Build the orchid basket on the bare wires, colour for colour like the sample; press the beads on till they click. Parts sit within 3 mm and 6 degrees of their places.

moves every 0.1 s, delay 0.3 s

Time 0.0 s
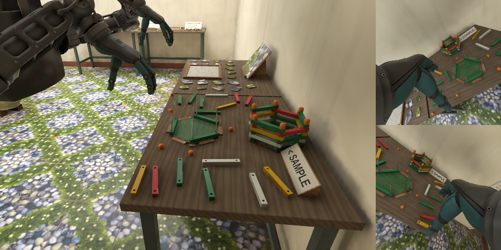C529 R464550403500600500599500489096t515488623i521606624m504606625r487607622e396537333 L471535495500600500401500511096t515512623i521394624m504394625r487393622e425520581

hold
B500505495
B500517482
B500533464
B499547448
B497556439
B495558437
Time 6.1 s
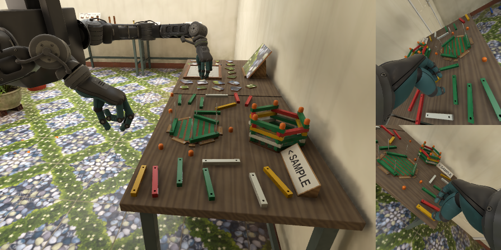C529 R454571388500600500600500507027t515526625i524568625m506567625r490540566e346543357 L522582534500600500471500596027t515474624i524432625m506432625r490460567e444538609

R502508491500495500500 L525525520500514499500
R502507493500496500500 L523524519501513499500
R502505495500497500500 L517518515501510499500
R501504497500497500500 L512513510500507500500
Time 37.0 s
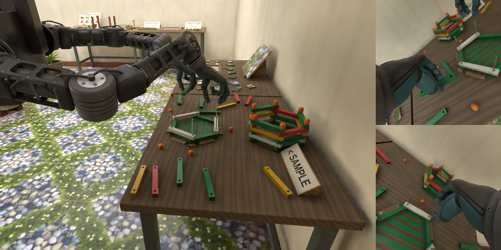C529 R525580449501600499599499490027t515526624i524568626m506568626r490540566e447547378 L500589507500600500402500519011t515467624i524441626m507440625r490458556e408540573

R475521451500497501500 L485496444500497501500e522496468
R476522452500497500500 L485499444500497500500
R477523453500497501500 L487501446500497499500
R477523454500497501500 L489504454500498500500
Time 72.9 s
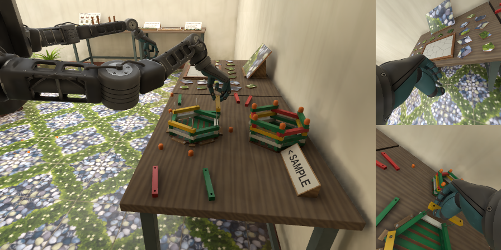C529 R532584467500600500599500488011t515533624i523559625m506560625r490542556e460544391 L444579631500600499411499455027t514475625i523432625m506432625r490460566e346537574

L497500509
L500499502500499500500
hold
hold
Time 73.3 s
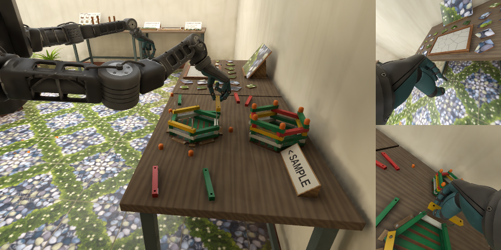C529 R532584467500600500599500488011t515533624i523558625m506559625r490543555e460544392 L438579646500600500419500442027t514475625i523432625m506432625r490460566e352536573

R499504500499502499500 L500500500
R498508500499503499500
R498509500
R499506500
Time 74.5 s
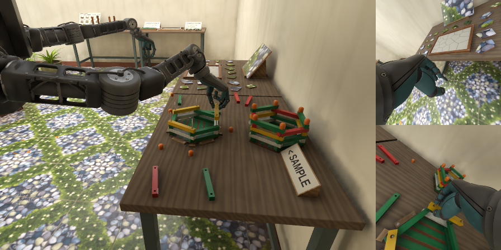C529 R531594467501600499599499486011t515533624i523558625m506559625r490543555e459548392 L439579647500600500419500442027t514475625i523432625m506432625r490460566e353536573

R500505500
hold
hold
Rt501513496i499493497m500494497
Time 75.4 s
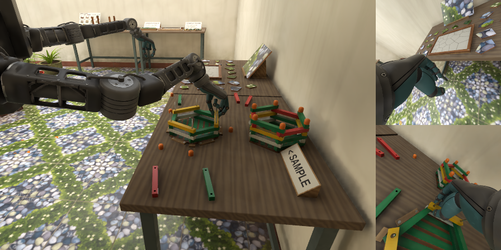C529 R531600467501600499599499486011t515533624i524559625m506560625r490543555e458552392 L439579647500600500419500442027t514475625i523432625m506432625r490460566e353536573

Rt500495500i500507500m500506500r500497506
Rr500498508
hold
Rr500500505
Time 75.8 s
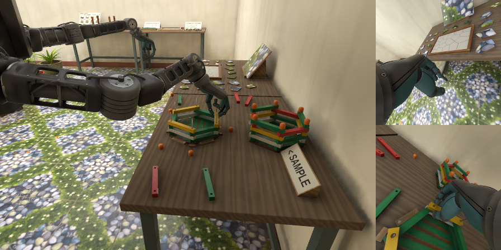C529 R531600467501600499599499486022t514528624i524564625m506565625r490543556e458552392 L439579647500600500419500442027t514475625i523432625m506432625r490460566e353536573

R500498500
R500487500
R500474500
R501464500
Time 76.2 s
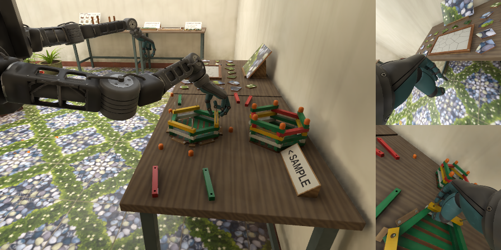C529 R531600467501600499599499486028t514525624i524568625m506568625r490541564e458552392 L439579647500600500419500442027t514475625i523432625m506432625r490460566e353536573

R500461500e504481499
R500467500e504482501
R500477500
R500489500
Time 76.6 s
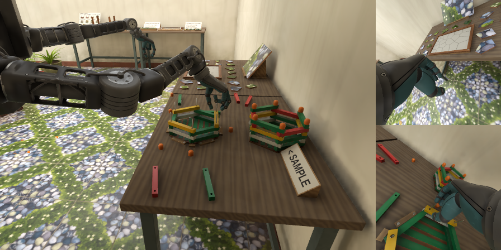C529 R531591467501600499599499486028t514525624i524568625m506568625r490540566e459549392 L439579647500600500419500442027t514475625i523432625m506432625r490460566e353536573

hold
hold
hold
B500501498
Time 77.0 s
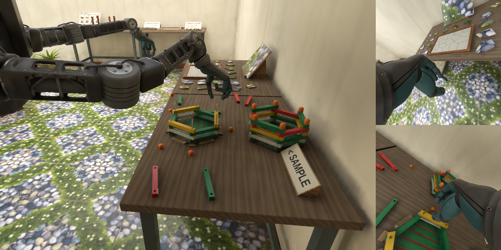C529 R531582467501600499599499486028t514525624i524568625m506568625r490540566e460543392 L439579647500600500419500442027t514475625i523432625m506432625r490460566e353536573

B502503491
B504507481
B506511471
B508515461
B509518452
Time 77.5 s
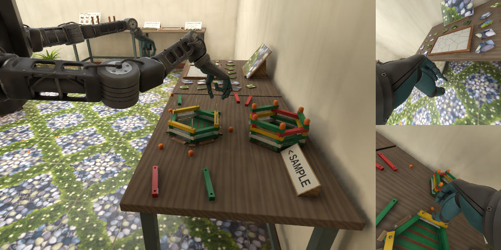C529 R531581467501600499599499485028t514525624i524568625m506568625r490540566e460543392 L439579646500600500419500442027t514475625i523432625m506432625r490460566e354536573

B510523443
B511526435
B512530429
B511533423
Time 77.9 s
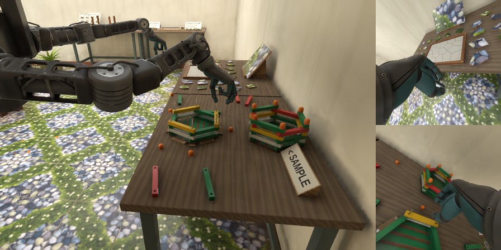C529 R534581453501600499597499475028t514525624i524568625m506568625r490540566e455543386 L462579642500600500413500451027t514475625i523432625m506432625r490460566e369536578

B510537419
B508539415
B506541413
R500500501 B504541412
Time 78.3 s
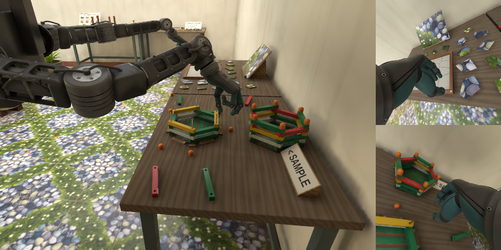C529 R535581429501600499590499457028t514525624i524568625m506568625r490540566e444543379 L501579628500600500405500469027t514475625i523432625m506432625r490460566e396536583

B501541413
B498540415
B496538418
B495535422
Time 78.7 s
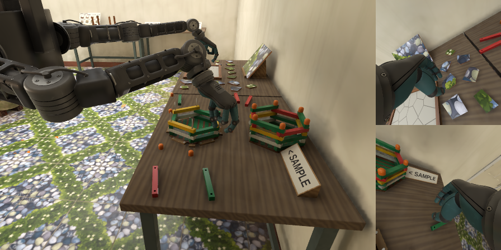C529 R528581405500600499579499439028t514525624i524568625m506568625r490540566e426543374 L536579607499600500401499489027t514475625i523432625m506432625r490460566e429536584

B494532427
B492529433
B491525441
B492520450
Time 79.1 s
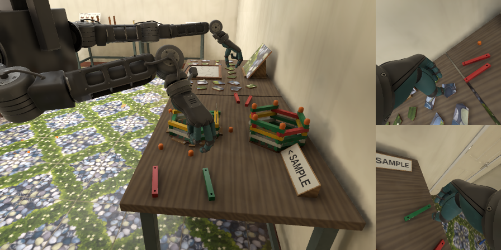C529 R510581381500600499562499422028t514525624i524568625m506568625r490540566e404543375 L565579575499600500401499513027t514475625i523432625m506432625r490460566e455536579

B494516459
B495512468
B496508478
B498503488
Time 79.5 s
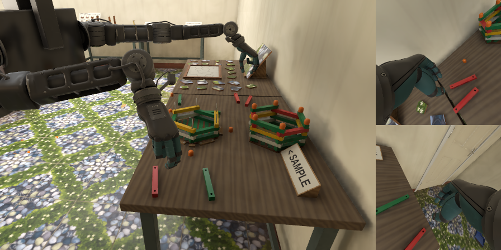C529 R488581365500600499546499411028t514525624i524568625m506568625r490540566e386543379 L581579544499600500405499532027t514475625i523432625m506432625r490460566e471536571

hold
hold
hold
hold
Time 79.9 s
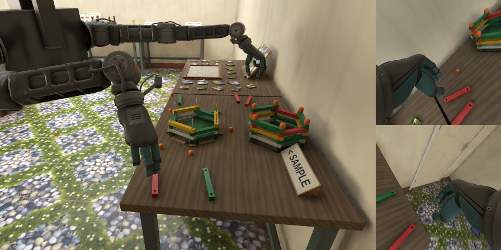C529 R479581359500600499539499408028t514525624i524568625m506568625r490540566e378543381 L584579532499600500408499539027t514475625i523432625m506432625r490460566e476536566

hold
hold
R500500500500499500500t501501500i500499500 L500502499
R500503504500494500500 L500515498
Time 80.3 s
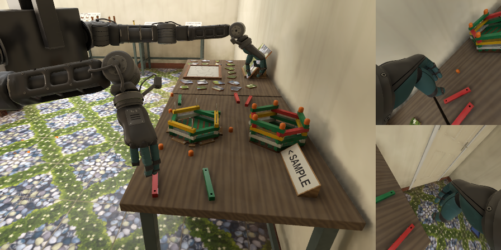C529 R479581359500600499539499408028t514525624i524568625m506568625r490540566e378543381 L584579531500600500408500539027t514475625i523432625m506432625r490460566e476536566

R500506509500489500500 L500529496
R500509513500484500500 L499542494500501500500
R500510514500481500500 L499544493
R501511515501480500500 L500538495
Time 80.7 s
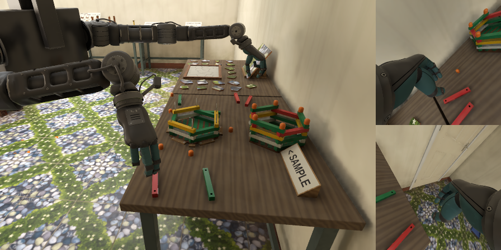C529 R479581359500600499542499409028t515525624i524568625m506568625r490540566e377544380 L584581531500600500408500539027t514475625i523432625m506432625r490460566e476537566

R501511515501480500500 L500526496
R501510515500480500500 L501513499
R501510515500480500500
R501511515500480500500 L500500500
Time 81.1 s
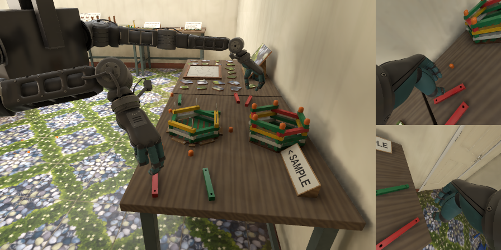C529 R479585364500600499560499420027t515526624i524567625m506568625r490540566e373547377 L584596529499600500408500540027t514475625i523432625m506432625r490460566e476543564

R501510515501480500500e492504496
R500511514501480500500e493503496
R500510515500480500500
R501511515500480500500
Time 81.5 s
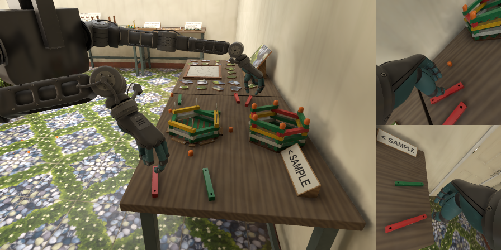C529 R480589371500600499582499443027t515526624i524567625m506568625r490540566e369550375 L584601528500600500408500540027t514475625i523432625m506432625r490460566e476545563

R501510515500480500500
R501510514501480500500
R500510514501480500500
R501510515500481500500
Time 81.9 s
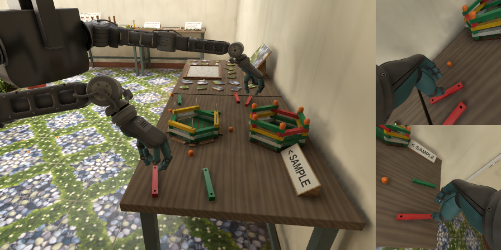C529 R480594377500600499595499468027t515526624i524567625m506568625r490540566e366552374 L584601528500600500408500540027t514475625i523432625m506432625r490460566e476545563

R501510515500482500500
R501508511500486501500
R500506507500490500500
R500502504500494500500
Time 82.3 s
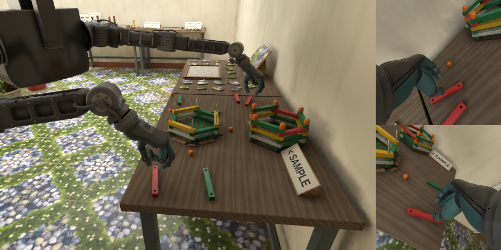C529 R480598383501600500600499495027t515526624i524567625m506568625r490540566e366554375 L584601528500600500408500540027t514475625i523432625m506432625r490460566e476545563

hold
hold
hold
L495512502
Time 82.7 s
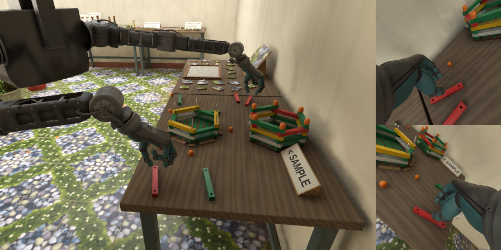C529 R480600387500600500599500511027t515526624i524567625m506568625r490540566e366556376 L584601528500600500408500540027t514475625i523432625m506432625r490460566e476545563

L491524503
L490529504
L494524502
L499516500
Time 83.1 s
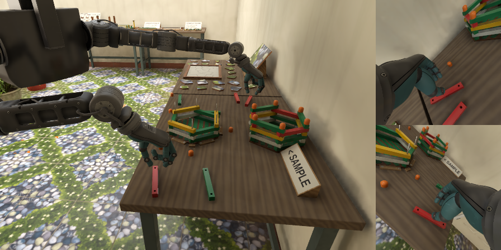C529 R480600387500600500599500512027t515526624i524567625m506568625r490540566e367556376 L584602528500600500408500540027t514475625i523432625m506432625r490460566e476545564

L500511500
L500505500
L500503501500501499500
hold
